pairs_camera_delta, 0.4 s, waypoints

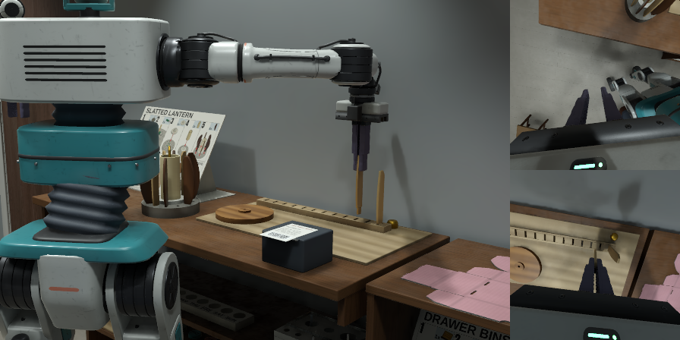R 273 -11 1659, 0 98 19, 75 12 -65, 5. L -613 -149 1661, 0 98 19, 92 8 -38, 30. Base. Camera 482, 0 -98 -19

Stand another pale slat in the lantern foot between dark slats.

R: position x=-141 y=-10 z=+1 rotation rx=-0.1 ry=-15.4 rz=-2.8 grip=-5 | L: position x=+0 y=+0 z=+0 | base forward=+0 left=+0 turn_left=+0.0
